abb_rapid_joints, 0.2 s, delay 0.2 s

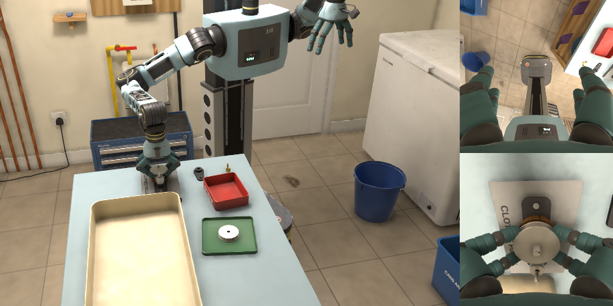R joints -37 57 41 107 65 -97 -74, 309 -533 41, 0 0 -100, 37 93 0, 35, tips 19 -25 111, 19 26 113, -19 25 113, -19 -25 112. L joints 142 -3 -125 52 -29 100 -46, 475 2 421, 0 0 -100, 0 -100 0, 112, tips 19 66 131, 19 -66 131, -19 -66 131, -19 66 131. Torso joints 670. Base. Camera 1460 -1008 859, -72 47 -52, 54 84 0
T_ROB_R: MoveAbsJ [-36.5,57.0,40.8,107.1,64.6,-96.7,-73.8], vmax, fine, tool0;
T_ROB_R: g_MoveTo 35.0;
T_ROB_R: Set_thumb [18.6,-25.3,111.5];
T_ROB_R: Set_index [18.6,25.8,112.5];
T_ROB_R: Set_middle [-18.6,25.4,112.5];
T_ROB_R: Set_ring [-18.6,-25.4,112.0];
T_ROB_L: MoveAbsJ [142.2,-3.4,-125.3,51.9,-28.7,100.3,-46.5], vmax, fine, tool0;
T_ROB_L: g_MoveTo 111.7;
T_ROB_L: Set_thumb [18.5,66.1,131.0];
T_ROB_L: Set_index [18.6,-66.1,131.0];
T_ROB_L: Set_middle [-18.6,-66.1,131.0];
T_ROB_L: Set_ring [-18.6,66.1,131.0];
Set_torso [670.5];
Set_base [0.0,0.0,0.0];

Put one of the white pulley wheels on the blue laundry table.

T_ROB_R: MoveAbsJ [-36.3,57.7,44.4,108.5,66.3,-100.8,-73.5], vmax, fine, tool0;
T_ROB_R: g_MoveTo 20.0;
T_ROB_R: Set_thumb [18.6,-17.8,108.1];
T_ROB_R: Set_index [18.6,13.4,106.8];
T_ROB_R: Set_middle [-18.6,13.4,107.0];
T_ROB_R: Set_ring [-18.6,-13.2,106.5];
T_ROB_L: MoveAbsJ [142.3,-3.3,-125.3,52.0,-28.7,100.3,-46.5], vmax, fine, tool0;
